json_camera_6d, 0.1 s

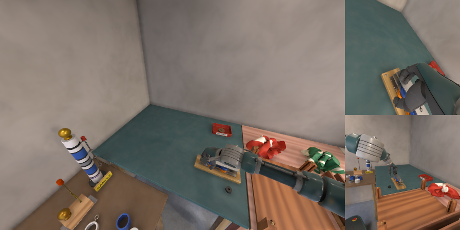R 199 264 639, 0 82 57, -19 -55 81, 41, tips 15 17 124, 23 73 125, 5 72 124, -10 40 66, -22 39 60. Base. Camera 1453, 0 -82 -57
{"arm": {"position": [0.199, 0.264, 0.639], "rotation": [-0.982, 0.110, -0.154, -0.189, -0.555, 0.810], "gripper": 0.041, "thumb": [0.015, 0.017, 0.124], "index": [0.023, 0.073, 0.125], "middle": [0.005, 0.072, 0.124], "ring": [-0.010, 0.040, 0.066], "little": [-0.022, 0.039, 0.060]}, "base": [0.000, 0.000, 0.000]}

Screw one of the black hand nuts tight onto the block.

{"arm": {"position": [0.177, 0.264, 0.642], "rotation": [-0.980, 0.113, -0.162, -0.197, -0.547, 0.814], "gripper": 0.044, "thumb": [0.015, 0.017, 0.124], "index": [0.023, 0.076, 0.125], "middle": [0.006, 0.077, 0.125], "ring": [-0.010, 0.040, 0.066], "little": [-0.021, 0.039, 0.060]}, "base": [0.000, 0.000, 0.001]}
